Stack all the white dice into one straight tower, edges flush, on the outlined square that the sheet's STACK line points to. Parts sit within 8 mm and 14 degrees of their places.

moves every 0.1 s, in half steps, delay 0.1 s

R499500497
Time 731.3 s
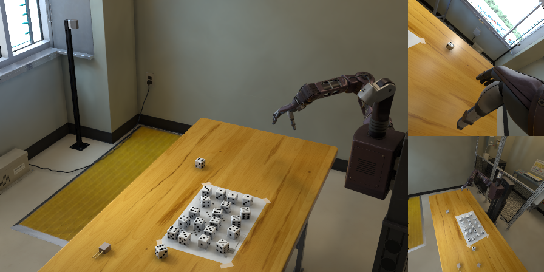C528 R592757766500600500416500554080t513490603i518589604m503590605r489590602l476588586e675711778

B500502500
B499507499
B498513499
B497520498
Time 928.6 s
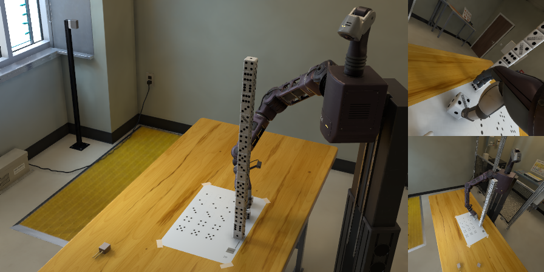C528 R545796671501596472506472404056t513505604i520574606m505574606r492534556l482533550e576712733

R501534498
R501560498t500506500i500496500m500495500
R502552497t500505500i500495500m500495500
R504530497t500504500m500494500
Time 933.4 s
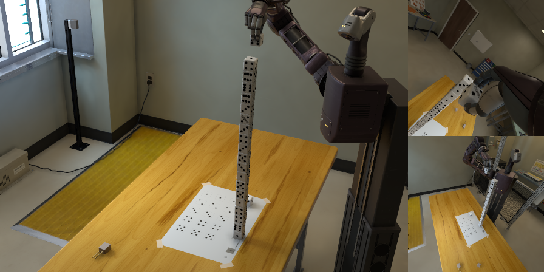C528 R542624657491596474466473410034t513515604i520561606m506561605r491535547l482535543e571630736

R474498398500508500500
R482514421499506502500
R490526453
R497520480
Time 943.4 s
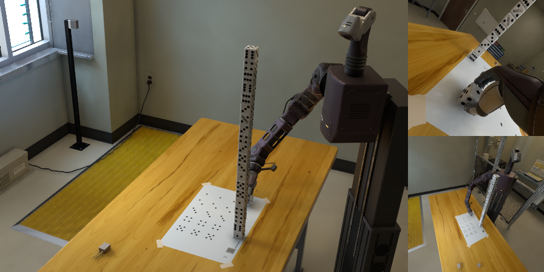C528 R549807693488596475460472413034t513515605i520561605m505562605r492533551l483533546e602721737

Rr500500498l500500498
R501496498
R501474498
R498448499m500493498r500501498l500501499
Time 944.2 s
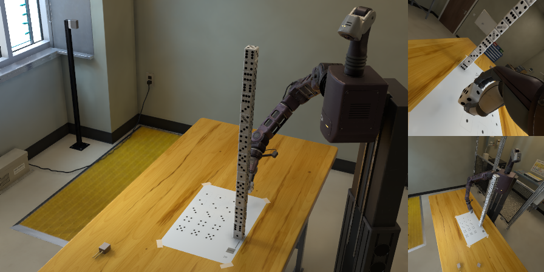C528 R549785692488596476460473412034t513515605i519561605m505561605r492534548l482534544e601704750

R483390477
R483392477498498499500
R483392477
R483390477
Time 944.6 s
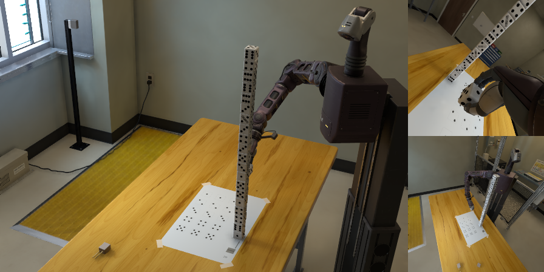C528 R545761688488596475461473412034t513515605i519561605m505561605r492534548l482534544e597687756

R484390475
R487392474
R484392475
R484392475
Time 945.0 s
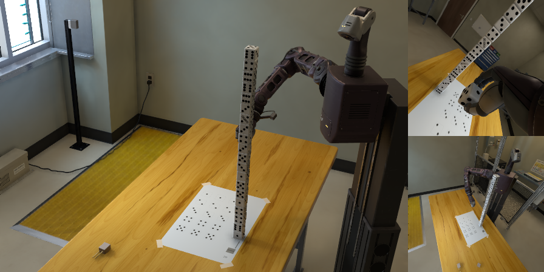C528 R542737684488596475461473412034t513515605i519561605m505561605r492534548l482534544e598676758

R484392475
R484392475498498499500
R486394476
R486392476
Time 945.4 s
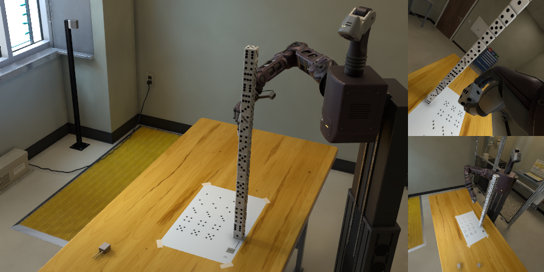C528 R538713679489596475461472412034t513515605i519561605m505561605r492534548l482534544e596672758

R484392475
R484390475e460494489
R483392477e452492484
R483392477e445490480
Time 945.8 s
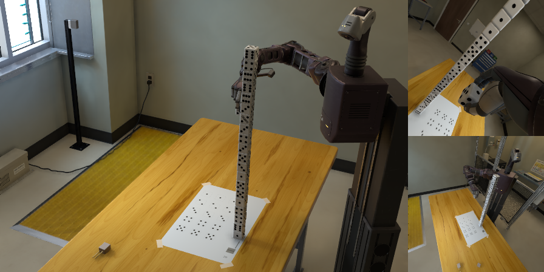C528 R535689675489596475461472412034t513515605i519561605m505561605r492534548l482534544e588671756

R486394476
R486392476500498500500
R486394476
R486392476
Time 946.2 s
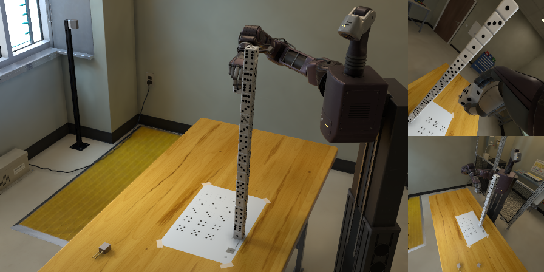C528 R532666670490596475462473412034t513515605i519561605m505561605r492534548l482534544e573667749

R486392476e460428469
R486392476e480410475
R487392479e484414471
R488390477e488412464
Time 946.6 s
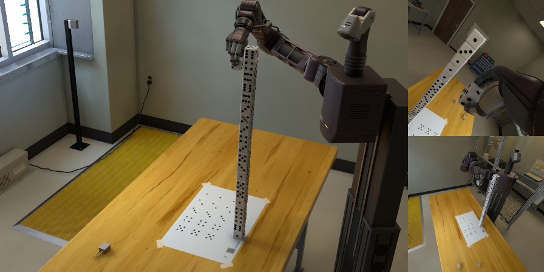C528 R528643666490596475462473412034t513515605i519561605m505561605r492534548l482534544e565650741

R490392474e496406459
R493396468e502410455
R507406451499500502500e510412453
R524422433499498502500e517416452
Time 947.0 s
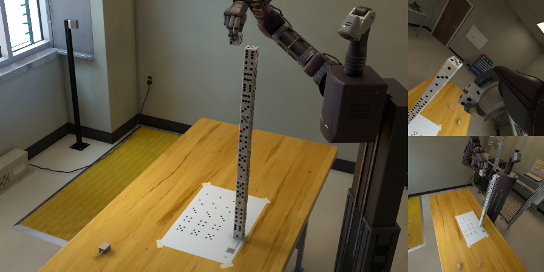C528 R526620659490596475462473411034t513515605i519561605m505561605r492534548l482534544e565629731

R543452416e524430461
R554482411e519450470
R545510431e511476485
R529524457
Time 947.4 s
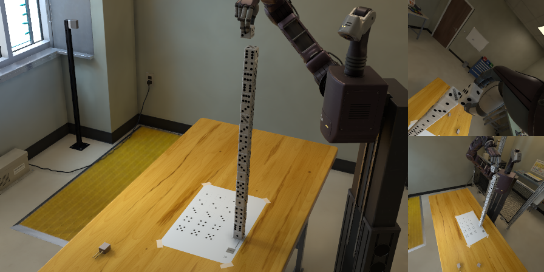C528 R536615642490596475463473411034t513515605i519561605m505561605r492534548l482534544e569618724

R513518480
hold
hold
hold
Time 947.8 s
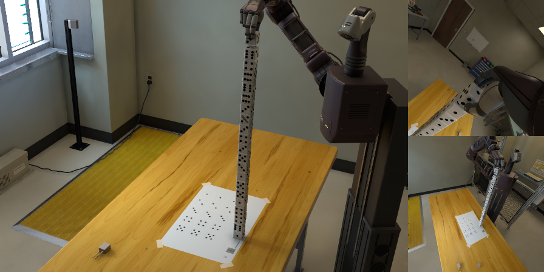C528 R537617640490596474463472411034t513515605i519561605m505561605r492534548l482534544e569618724

hold
R502500497
hold
R502500497
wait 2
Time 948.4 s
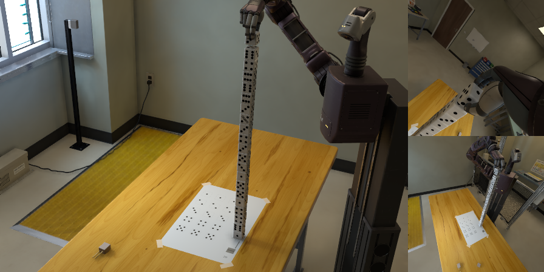C528 R537618640490596474463472411034t513515605i519561605m505561605r492534548l482534544e569618724

R503506495506502501500
R502512492511502501500
R502512492508500502500
R503508495
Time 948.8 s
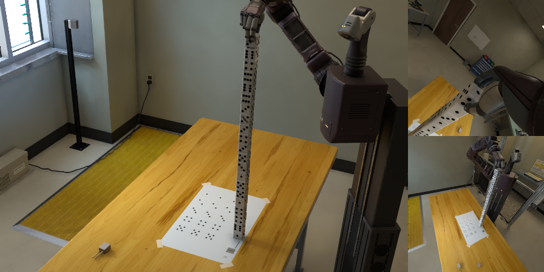C528 R537620639489597479463476410034t513515605i519561605m505561605r492534548l482534544e569617723

hold
hold
R501500498
hold
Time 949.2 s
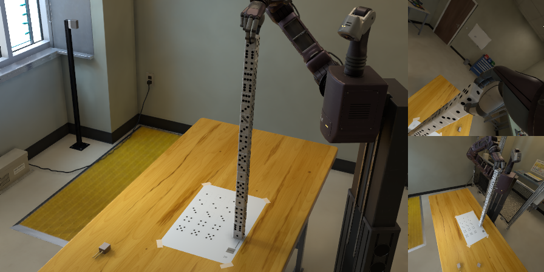C528 R537620639488597479463476410034t513515605i519561605m505561605r492534548l482534544e569618723

Rt500513497i500495499m500495498r500501500l500501499
Rt500504500i500498500m500498500l500501500
Rt500499500i500501500m500501500r500499500l500500501
Rt500497500i500503500m500503500r500499500l500499501
Rt500495500i500505500m500505500l500499500
Rt500488500i500512500m500513500r500500503l501499502
Rt500491500m500511500l501499503
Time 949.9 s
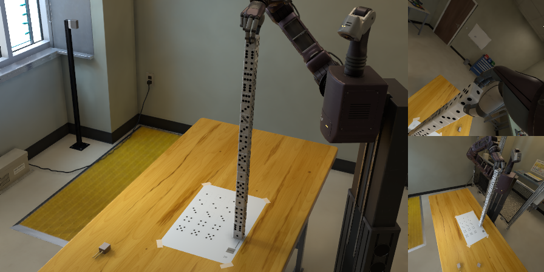C528 R537620639488597479463476410043t512510605i520566605m505566606r492534548l482534544e569618723

Rt500495500m500507500r500500506
Ri500502500r500501504
Rl500500501
R502496497r500500502l500500501
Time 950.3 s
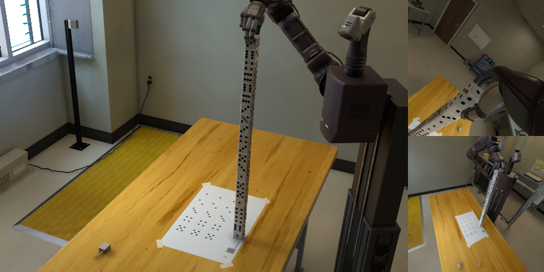C528 R537620639488597479463476410059t512503605i520575605m505575606r492534554l482533547e569618723

R502478497l500500501
R506460497l500500501
R527450501l500500502
R554452505
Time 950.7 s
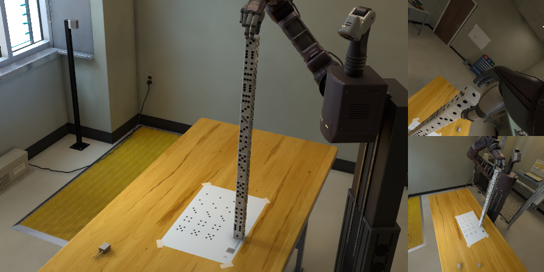C528 R538614639489597479463476410059t512503605i520575605m505575606r492534555l482533548e570615720

R576470511e539482517
R589490513e543490529
R592498515e540496531
R589500513e539496529
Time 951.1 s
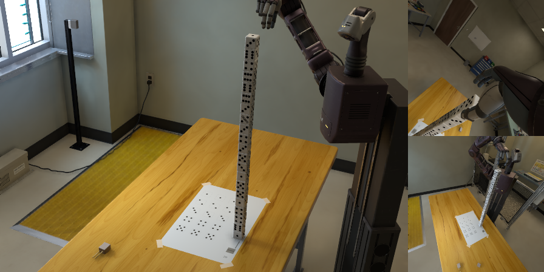C528 R555609642488597479463476410059t512503605i520575605m505575606r492534555l482533550e578612725

R573502509
R554500505
R529500502
R508500498
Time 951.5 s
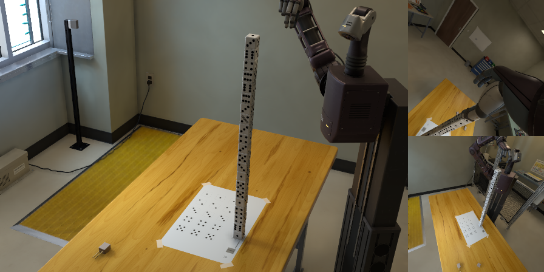C528 R569609645488597479463476410059t512503605i520575605m505575606r492534555l482533550e583612729

hold
hold
hold
hold
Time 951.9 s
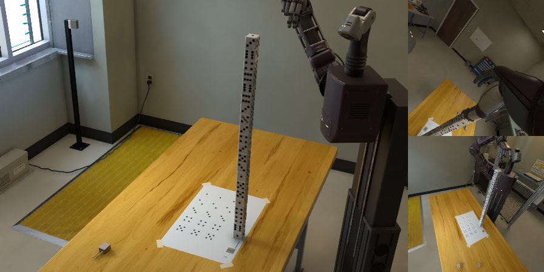C528 R570609645488597479463476410059t512503605i520575605m505575606r492534555l482533550e583611729

hold
hold
hold
hold
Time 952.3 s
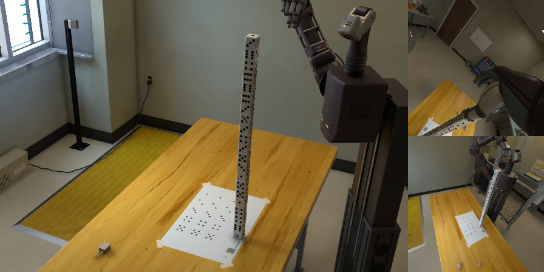C528 R570609645488597479463476410059t512503605i520575605m505575606r492534555l482533550e583611729

hold
hold
hold
hold
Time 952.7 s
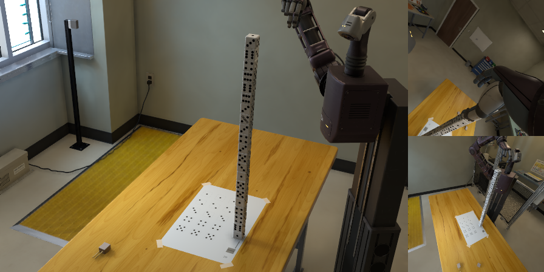C528 R570609645488597479463476410059t512503605i520575605m505575606r492534555l482533550e583611729

done
